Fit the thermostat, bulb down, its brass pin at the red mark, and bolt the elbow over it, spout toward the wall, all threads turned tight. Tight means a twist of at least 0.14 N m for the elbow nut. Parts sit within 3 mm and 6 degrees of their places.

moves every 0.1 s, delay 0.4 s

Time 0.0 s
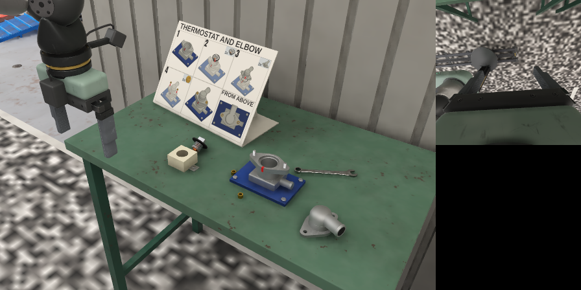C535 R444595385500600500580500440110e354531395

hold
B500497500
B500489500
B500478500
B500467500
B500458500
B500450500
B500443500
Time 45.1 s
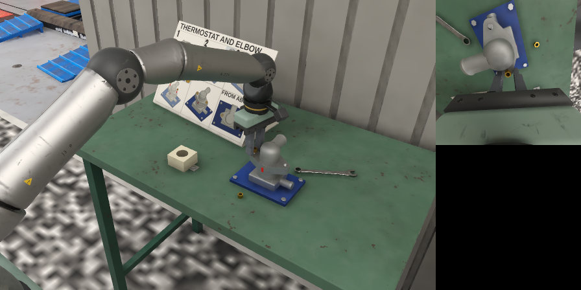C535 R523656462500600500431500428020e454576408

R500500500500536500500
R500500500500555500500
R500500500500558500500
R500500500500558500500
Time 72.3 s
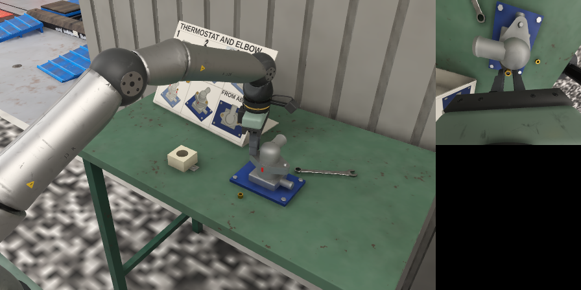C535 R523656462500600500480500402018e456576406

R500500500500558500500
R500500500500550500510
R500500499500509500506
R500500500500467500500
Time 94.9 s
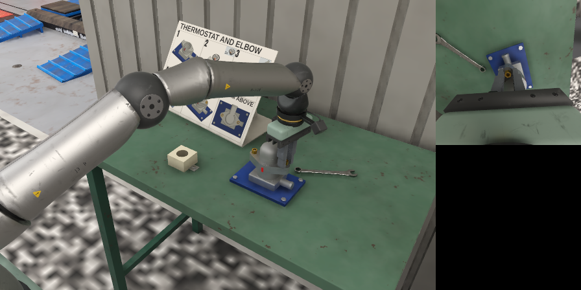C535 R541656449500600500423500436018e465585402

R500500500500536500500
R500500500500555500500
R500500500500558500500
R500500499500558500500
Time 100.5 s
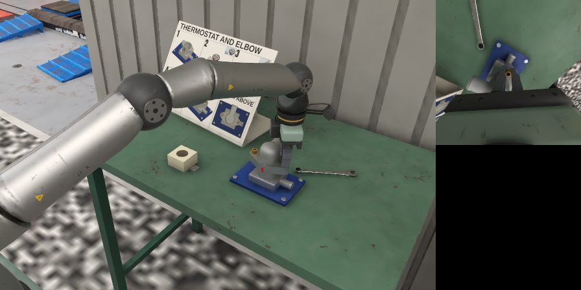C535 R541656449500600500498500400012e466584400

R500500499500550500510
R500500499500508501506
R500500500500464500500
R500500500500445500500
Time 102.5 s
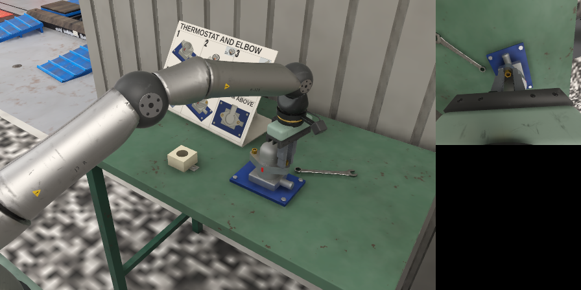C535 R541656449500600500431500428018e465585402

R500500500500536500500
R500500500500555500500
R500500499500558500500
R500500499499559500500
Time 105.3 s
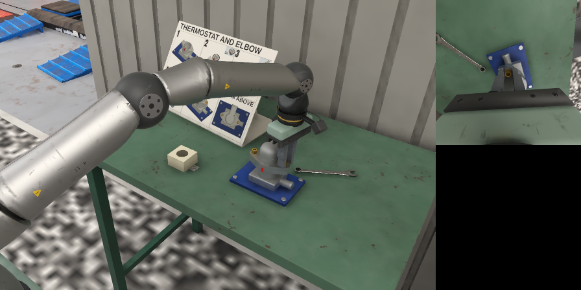C535 R541656449500600500431500428018e465585402

R500500500500535500500
R500500500500555500500
R500500500500558500500
R500500499500558500500
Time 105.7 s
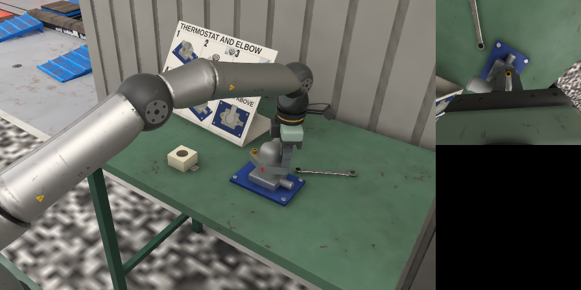C535 R541656449500600500498500400012e467584399

R500500499500550500510
R500500499499509500506
R500500499500465500500
R500500500500445500500
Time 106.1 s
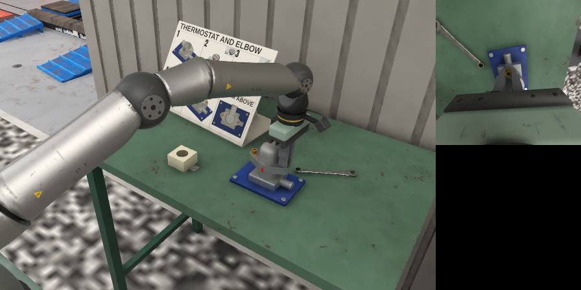C535 R541656449500600500426500433012e465585401

R500499500500442500500
R500499501500442500500
R500500500500450500489
R500500500500491500500
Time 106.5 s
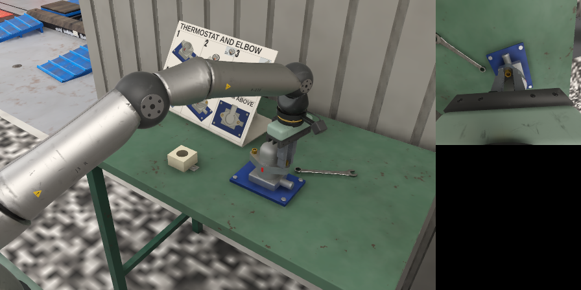C535 R541656448500600500431500428018e465585402

R500500500500535500500
R500500500500555500500
R500500500500558500500
R500500499500558500500
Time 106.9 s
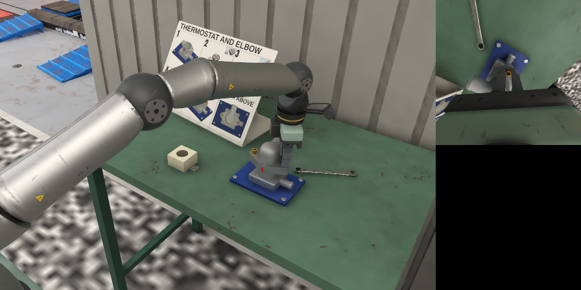C535 R541656449500600500497500400012e467584399

R500500499500551500510
R500500499500509500506
R500500500500464500500
R500500500500445500500
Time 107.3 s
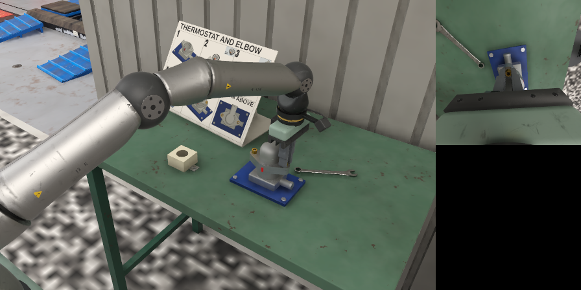C535 R541656449500600500426500433012e465585402

R500500500500442500500
R500500500500441500500
R500500500500450500488
R500500500500492500500
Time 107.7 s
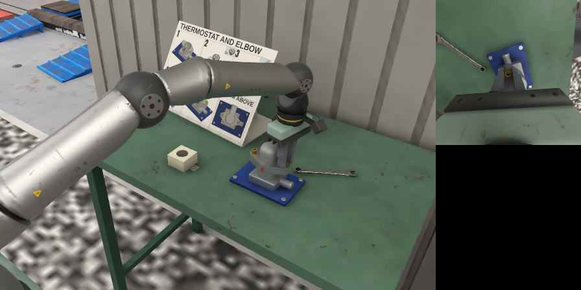C535 R541656449500600500431500428018e465585402

R500500500500535500500
R500500500500554500500
R500500500500559500500
R500500499500559500500
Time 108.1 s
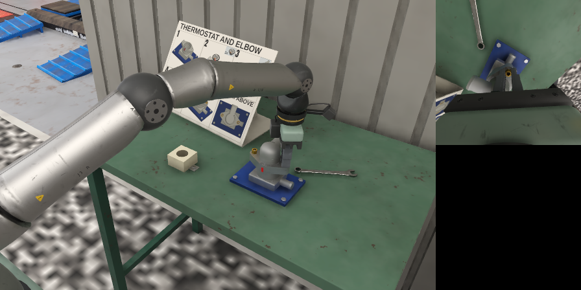C535 R541656449500600500497500400012e467584399

R500500499500554500500
R500500499500533500500
R499500499499511500500
hold
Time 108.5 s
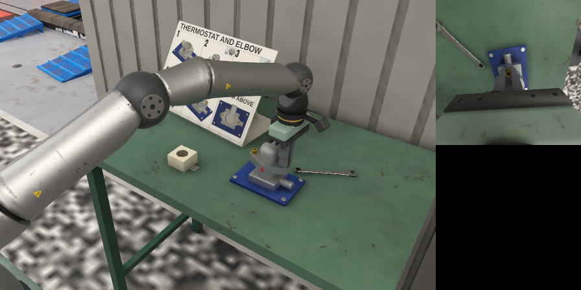C535 R541656449500600500434500425012e465584402

hold
R500500500500500500500
hold
hold
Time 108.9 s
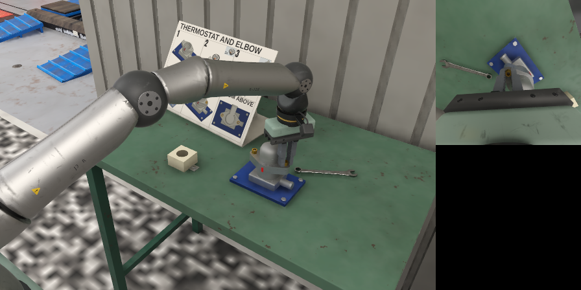C535 R541656449500600500405500468012e464585403

hold
R499500500500474500510
R499500499500450500506
R500500499500442501500
R501499500500442500500
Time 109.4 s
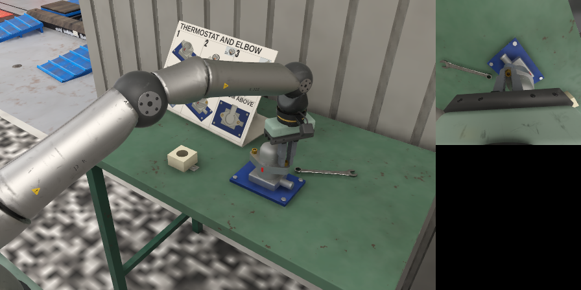C535 R541656449500600500405500469012e464585403

R500500500500442500500
R499499500500450500488
R500500500500491500500
R501500500500536500500
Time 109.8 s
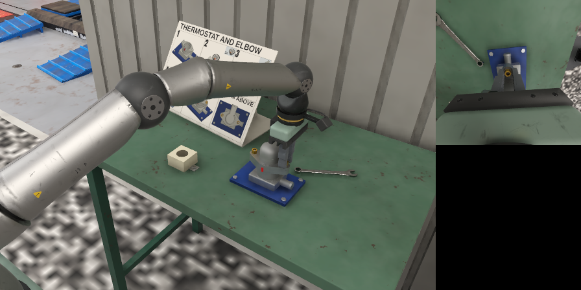C535 R541656449500600500449500414018e465585401

R501500500500555500500
R501500499500559500500
R500500499500559500500
R500500499500550500510
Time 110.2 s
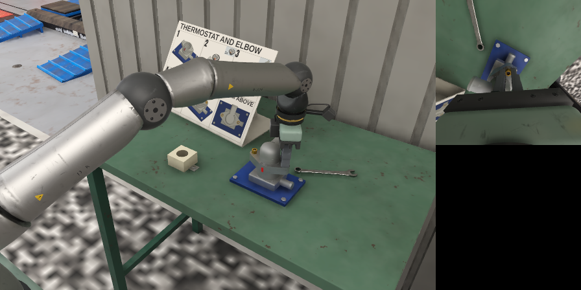C535 R541656449500600500484500401012e466584400

R500500499500509500506
R500500500500465500500
R500500500500445500500
R500500500500442500500
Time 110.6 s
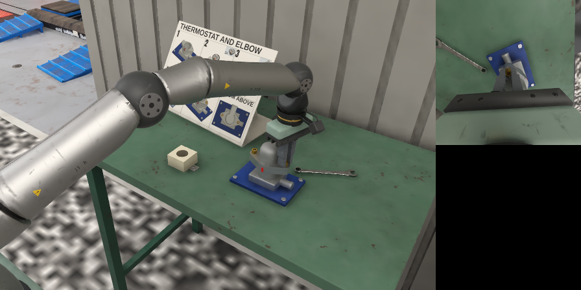C535 R541656449500600500414500449018e465585402

R500500500500442500500
R500500500500450500489
R500500500500491500500
R500500500500535500500
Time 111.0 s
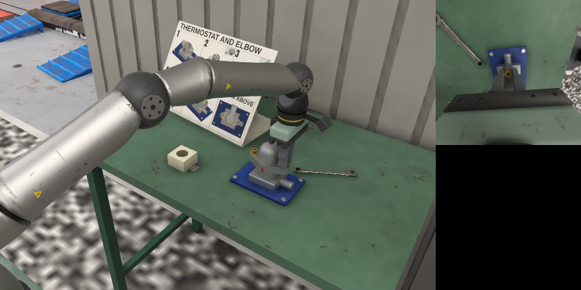C535 R541656449500600500449500414018e465584401

R500500500500555500500
R500500500500559500500
R500500499500559500500
R500500499500550500510
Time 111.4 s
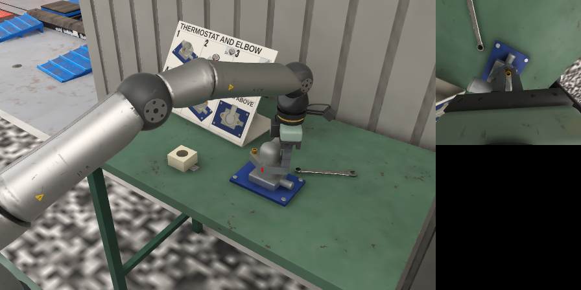C535 R541656449500600500483500401012e466584400

R500500499500508500506
R499500500500464500500
R500500500500445500500
R500499500500442500500
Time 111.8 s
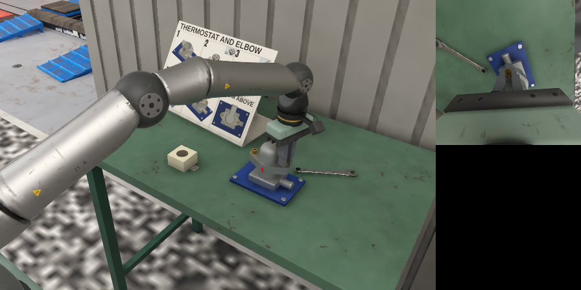C535 R541656449500600500419500442012e465585402

R500499500500442500500
R500500501500450500488
R500501500500491500500
R501501500500536500500
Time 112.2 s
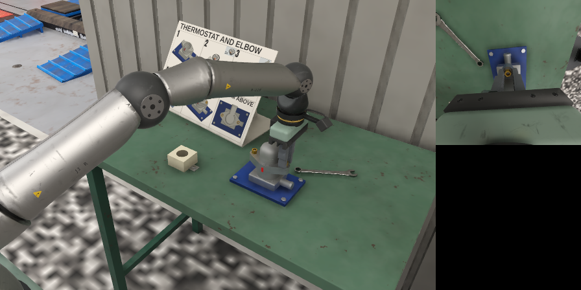C535 R541656449500600500449500414018e465584402

R500501500500555500500
R500501499500559500500
R500501499499559500500
R500501499499551500510
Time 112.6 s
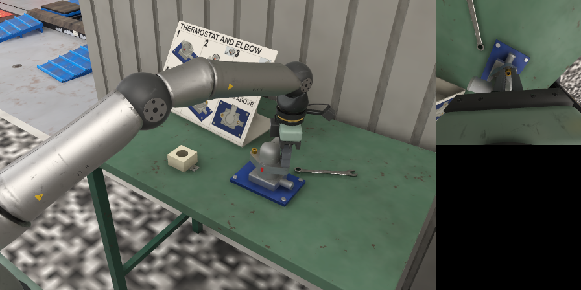C535 R541656449500600500484500401012e466584400

R500500499500509500506
R500500499500464500500
R500500500500445500500
R500500500500442500500
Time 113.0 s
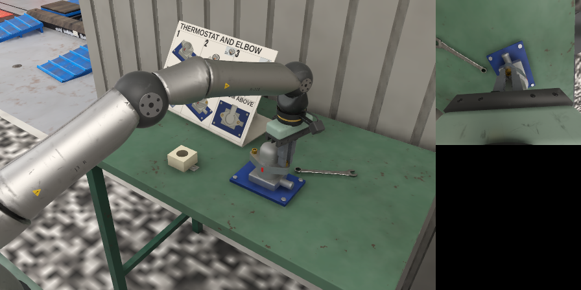C535 R541656449500600500414500449012e465585403

R500500500500442500500
R500500500500450500489
R500500500500491500500
R500500500500536500500
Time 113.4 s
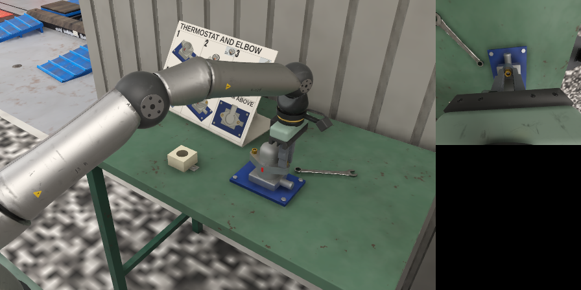C535 R541656449500600500449500414018e465584402

R500500500499555500500
R500500500499558500500
R500500499500559500500
R500500499500555500500
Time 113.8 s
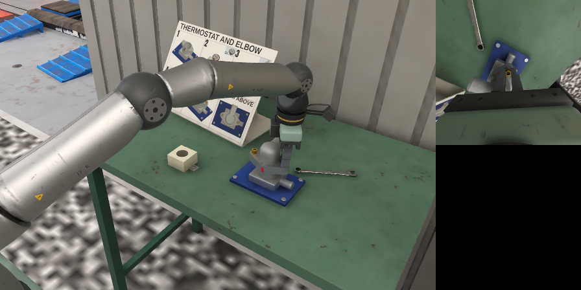C535 R541656449500600500484500401012e466584400

R500500499500533500500
R500500499499511500500
hold
hold
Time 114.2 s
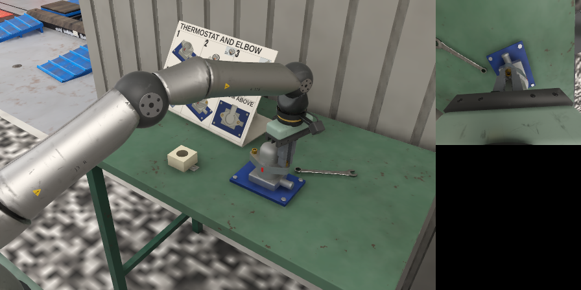C535 R541656449500600500413500450012e465585403

R500500499500475500510
R500500499500450500506
R500500499500442500500
R499499500500442500500
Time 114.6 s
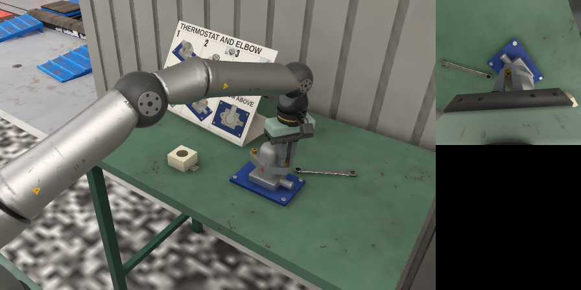C535 R541656449500600500405500468012e464585404

R500499500500442500500
R500500500500449500488
R500501500500491500500
R500501500500536500500
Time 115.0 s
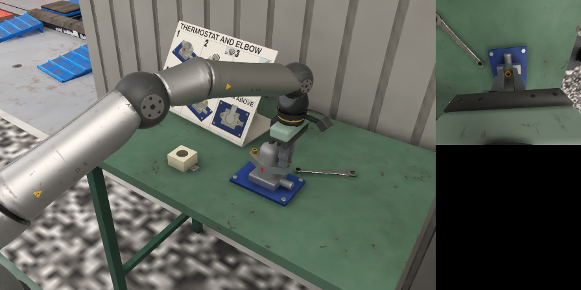C535 R541656449500600500440500420018e465585402

R500501500499555500500
R500501500499558500500
R500501500500559500500
R500501499500551500510
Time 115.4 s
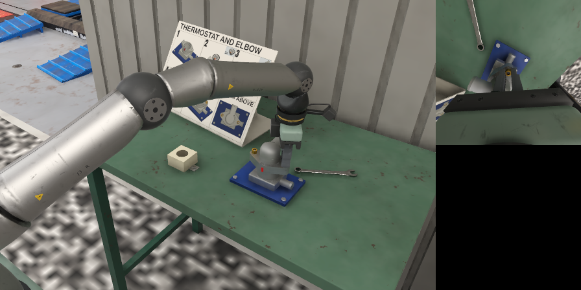C535 R541656449500600500483500401012e466584400

R500501499500509500506
R500500500500464500500
R500499500500445500500
R500499500500442500500
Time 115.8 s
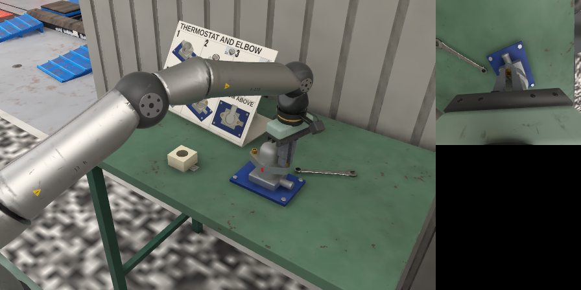C535 R541656449500600500419500442012e465585403

R500500500500442500500
R500500500500449500488
R500500500500491500500
R500500500500536500500
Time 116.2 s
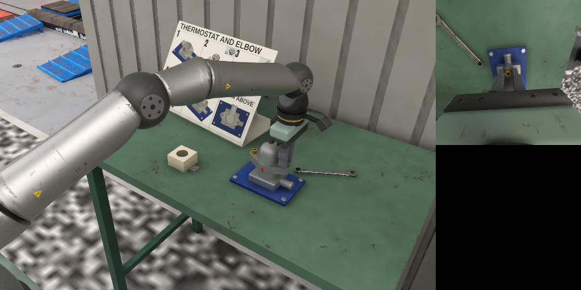C535 R541656449500600500449500414018e465585402

R500500500500555500500
R500500500500559500500
R500500499500559500500
R500500499500550500510
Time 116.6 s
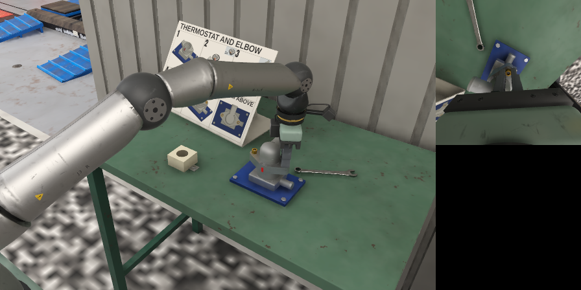C535 R541656449500600500484500401012e466584400

R500500499500508500506
R500500500500464500500
R500500500500446500500
R500499500500442500500
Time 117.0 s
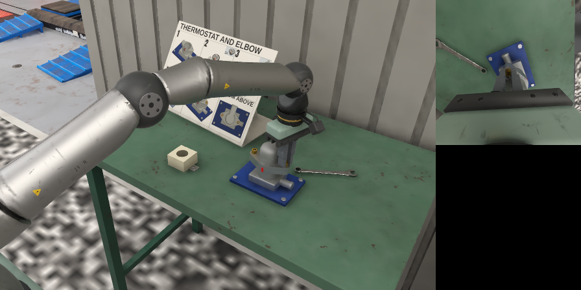C535 R541656449500600500419500442012e465585403

R500499500500442500500
R500500500500450500489
R500500500500491500500
R500500500500535500500
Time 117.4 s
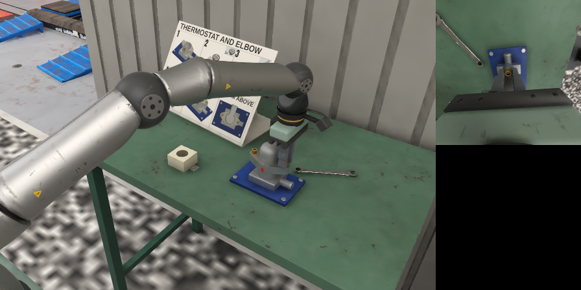C535 R541656449500600500449500414018e465585402

R500500500500555500500
R500500500500559500500
R500500499500559500500
R500500499500550500510
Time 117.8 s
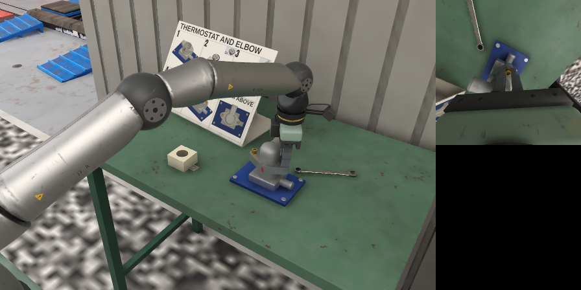C535 R541656449500600500483500401012e466584400

R500500499499508500506
R500500499499464500500
R500500500500445500500
R500500500501442500500
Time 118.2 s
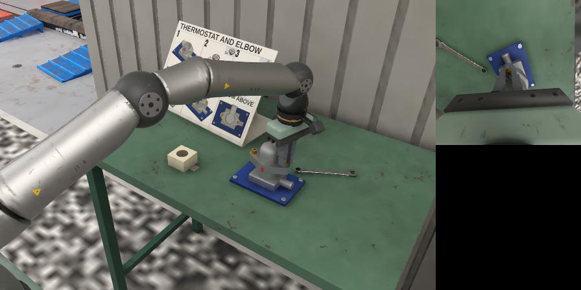C535 R541656449500600500414500450012e464585403

R500500500500442500500
R500500500500450500488
R500500500500491500500
R500500500500535500500
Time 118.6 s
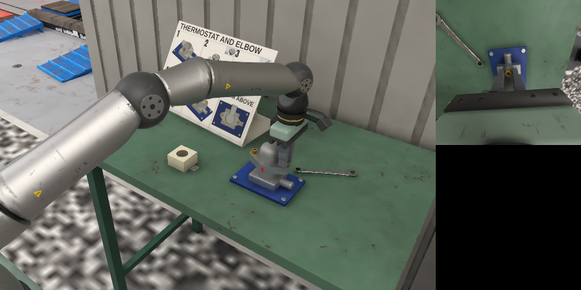C535 R541656449500600500449500414018e465585402

R500500500500555500500
R500500500500559500500
R500500499500559500500
R500500499500554500500
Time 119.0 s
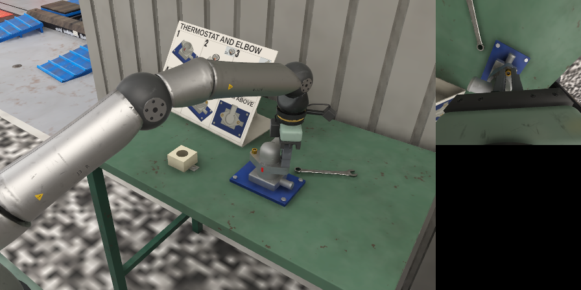C535 R541656449500600500484500401012e466584400

R500500499500533500500
R500500499499511500500
hold
hold
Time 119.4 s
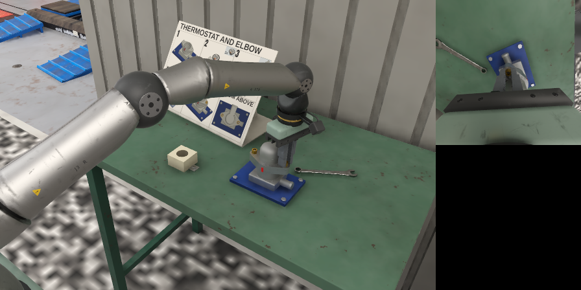C535 R541656449500600500419500442012e465585403

R500500499500475500510
R500500499500450500506
R499500500500442500500
R499500501500442500500
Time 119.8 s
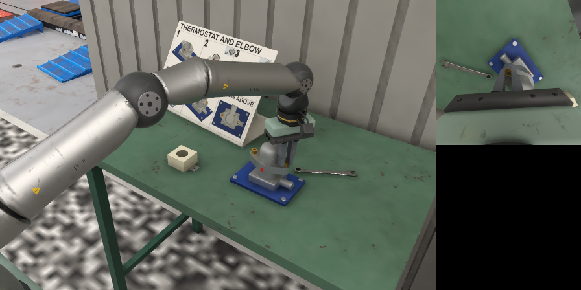C535 R541656449500600500405500468012e464585404

R500499500500442500500
R501499500500450500489
R500500500500491500500
R500500500500536500500
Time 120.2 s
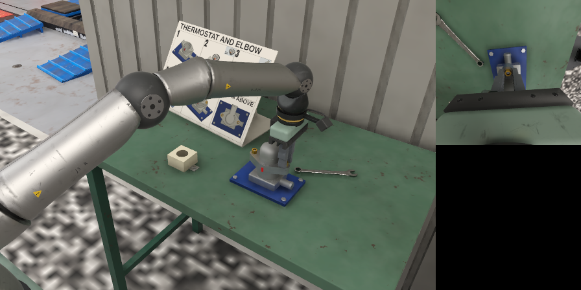C535 R541656449500600500449500414018e465585402

R500500500500555500500
R500500500500558500500
R500500499500558500500
R500500499499550500510
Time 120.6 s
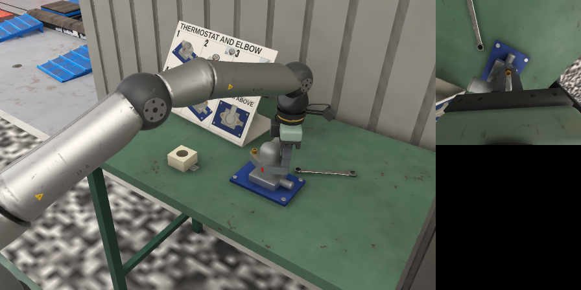C535 R541656449500600500492500400012e466584400

R500500499499509500506
R500500500500464500500
R500500500500445500500
R500500500500442500500
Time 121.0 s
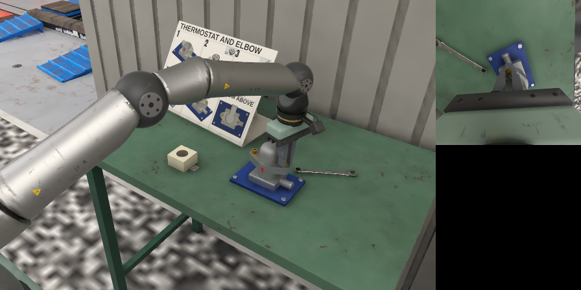C535 R541656449500600500414500449015e465585403

R500500500500442500500
R500500500500450500488
R500500500500491500500
R500500500500535500500
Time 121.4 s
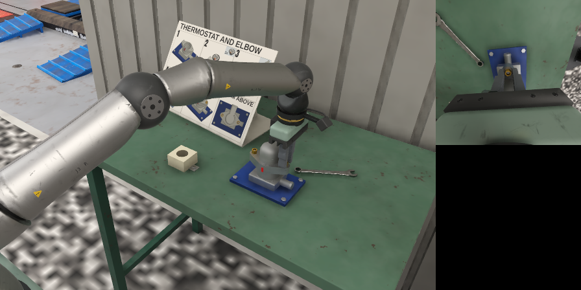C535 R541656449500600500440500420018e465585402

R500500500500555500500
R500500500500559500500
R500500499500559500500
R500500499500550500510
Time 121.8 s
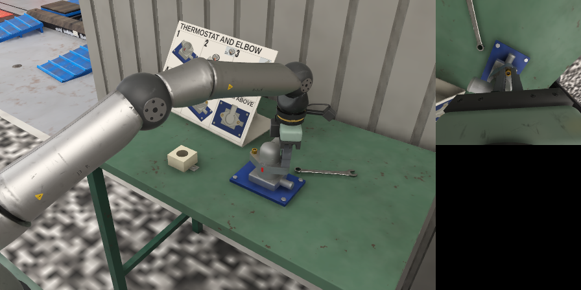C535 R541656449500600500483500401012e466584400

R500500499500508500506
R500500499500464500500
R500500500500445500500
R500500500500442500500
